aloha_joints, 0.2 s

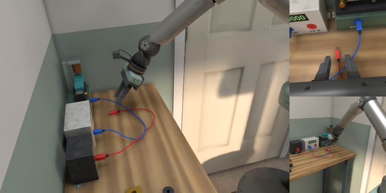R joints 21 49 3 82 29 19 -45, 742 -201 891, 57 0 -82, 0 -100 0, 30. Torso joints 509. Camera 798 536 1351, -17 -83 -54, -97 24 -5
[0.372, 0.856, 0.055, 1.424, 0.509, 0.325, -0.785, 0.27, 0.509]

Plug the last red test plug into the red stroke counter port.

[0.413, 0.880, 0.109, 1.419, 0.503, 0.310, -0.849, 0.24, 0.509]
